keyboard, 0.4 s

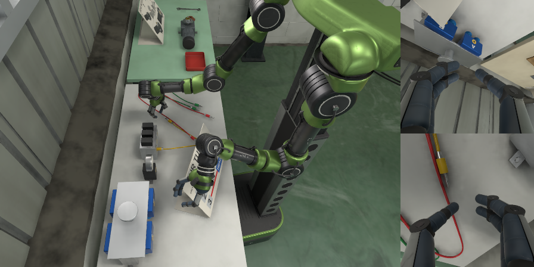R -201 1147 1024, -7 100 -1, -69 -6 -72, 28, tips 0 -23 145, 12 22 146, -12 22 146. L -32 918 405, -57 79 -23, 53 13 -84, 27, tips 0 22 146, 12 -21 147, -12 -21 147. Base. Camera 2057, 3 79 61, 100 -4 0

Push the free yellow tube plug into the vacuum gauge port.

R> d1 f18 s3
